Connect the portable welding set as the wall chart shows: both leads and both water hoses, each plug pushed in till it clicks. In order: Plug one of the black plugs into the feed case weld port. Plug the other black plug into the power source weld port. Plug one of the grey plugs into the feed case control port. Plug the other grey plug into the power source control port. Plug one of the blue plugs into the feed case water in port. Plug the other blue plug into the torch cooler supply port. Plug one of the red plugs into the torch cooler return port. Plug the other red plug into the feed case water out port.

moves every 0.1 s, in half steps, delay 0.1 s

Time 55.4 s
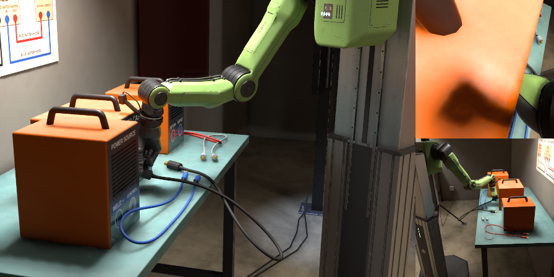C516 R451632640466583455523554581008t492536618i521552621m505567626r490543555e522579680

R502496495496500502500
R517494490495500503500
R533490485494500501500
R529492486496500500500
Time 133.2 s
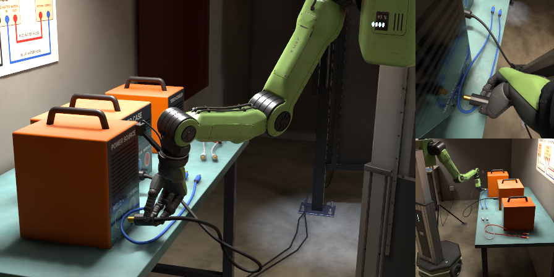C516 R468632558456582465536553577020t512528624i521562625m504563625r490543556e537582600

R480488498502500499500
R485496497
R492504496
R497514497
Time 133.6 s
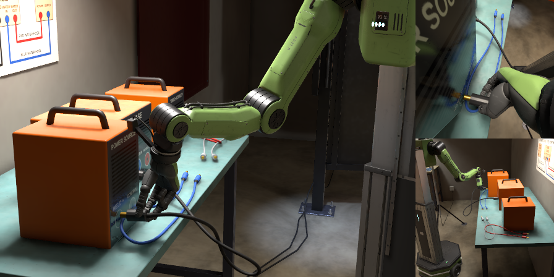C516 R464630558456583465535552578020t512528624i521562625m504563625r490543556e534580599

R500520497497502500500
R502522496
R502524496
R502522496
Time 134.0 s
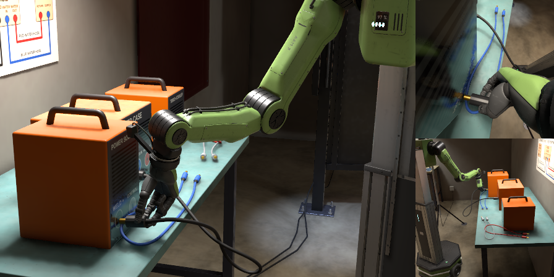C516 R464634558456582465535552578020t512528624i521562625m504563625r490543556e534580599

R502522496
R502518496497502500500
R502514496
hold
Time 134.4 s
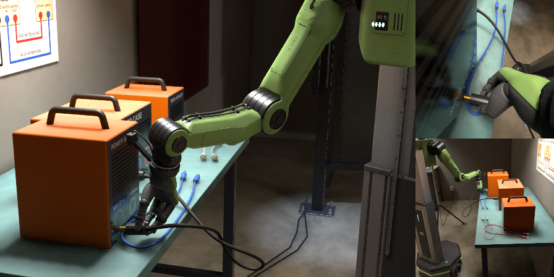C516 R464638558455582464536553577020t512528624i521562625m504563625r490543556e534581598

hold
R503490497
R506482498
R507476499
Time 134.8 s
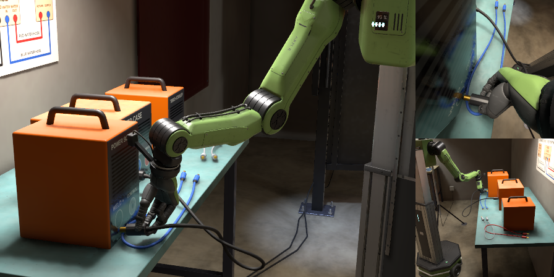C516 R465637558455582464536553577020t512528624i521562625m504563625r490543556e535581599

R508476501502502499500
R507482499
R505488496
hold
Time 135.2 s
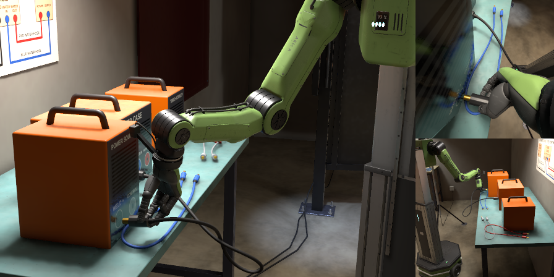C516 R466633559456583465536552578020t512528624i521562625m504563625r490543556e535581600

hold
hold
R499504496490502510500
R499510496482502519500
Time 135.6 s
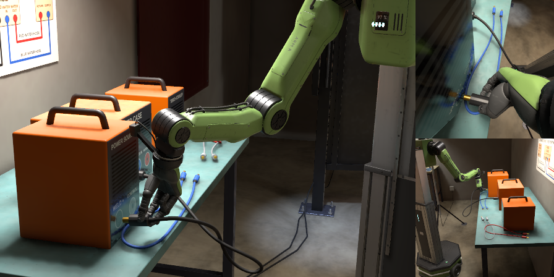C516 R466633558455582465536553577020t512528624i521562625m504563625r490543556e535581600

R502510499480504523500
R502504499481504521500
R503502497487502513500
R503502497494502505500
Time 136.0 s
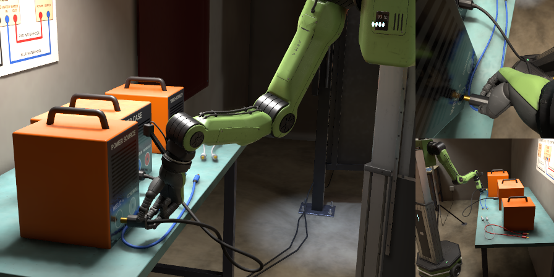C516 R465634558442569456527567569020t513528624i521562625m504563625r490543556e541585606

hold
hold
R496500501
R493500503502500499500
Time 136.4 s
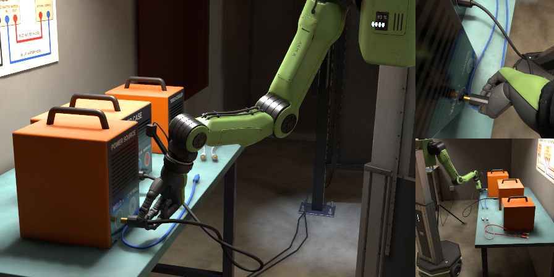C516 R465634558441568456527568569020t513528624i521562625m504563625r490543556e542585608

R493500503
R491500502502502499500i499478490
R492500499
R492500499
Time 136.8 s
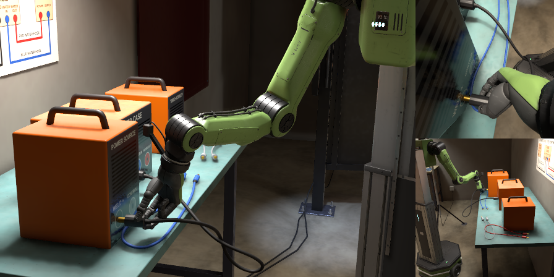C516 R464634559442569457527566570019t512528624i525561625m504563625r490543556e541585608

hold
Rt513538483i493479490
hold
R492500496
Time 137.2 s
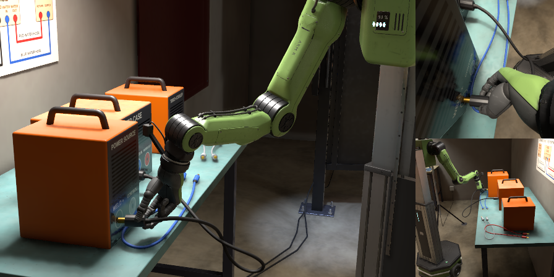C516 R463634559442569457527566570019t510528624i519561625m504563624r490543556e540585607

Rt516539483i503480492m502483492
hold
hold
R489500496t513539483i499479491
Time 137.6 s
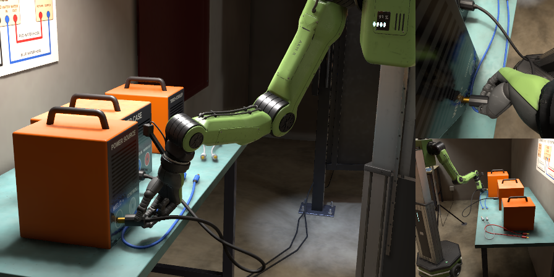C516 R464634559442569457527566570019t512527624i522561625m507562624r490543556e540585608

R487500493
R481498495
R472494500501500502500t514539483i495479491
R470494501
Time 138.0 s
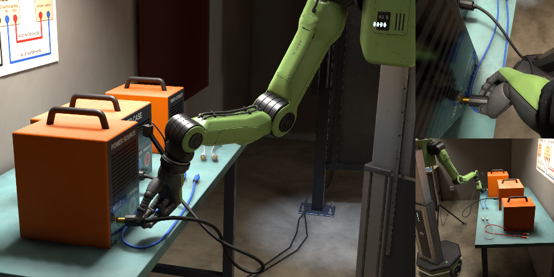C516 R464634559442570458528566570019t512527624i525560624m507563624r490543556e540584607

Rt508540482i497480493m498482492
hold
hold
hold
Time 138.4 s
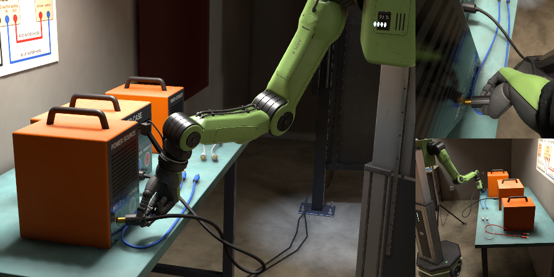C516 R462634560442570458528565571018t504529623i521560625m507564625r490543556e539584607

Rt515539483i499479492m498479491
hold
hold
hold
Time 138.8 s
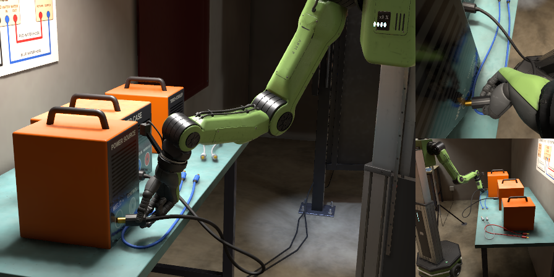C516 R462634560442570458527565571017t503530622i521560625m505564626r490543556e539584607

R492498491496502501500
R501496489
R507498489496500501500
R514502492496500501500
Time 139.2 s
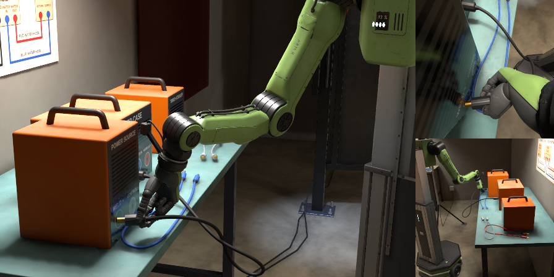C516 R462633559442569457527566570017t503529623i522559625m505563626r490543556e540584607

R518500493
R516498495497502500500
R510500497
R507502497497500500500t516540483i498479491m500479489
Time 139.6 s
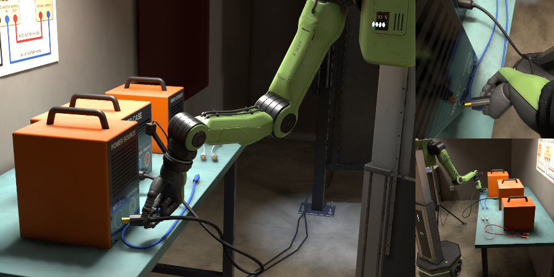C516 R465633558441568456527567569017t503529623i522559625m505563626r490543556e541585608

hold
hold
hold
hold
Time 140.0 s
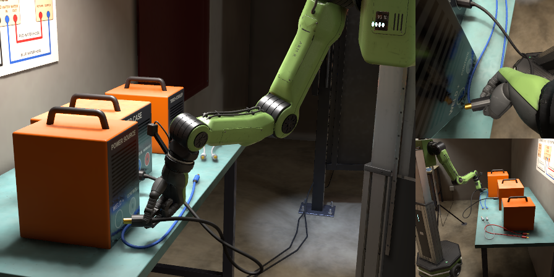C516 R466633558441568455526568568016t500528623i520557625m508561625r490543556e542586608

hold
hold
hold
hold
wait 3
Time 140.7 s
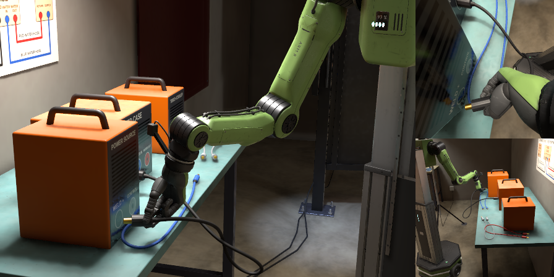C516 R466633558441568455526568568015t500528622i520557625m508561625r490543556e542585608

Rt519542483m497480490
hold
hold
hold
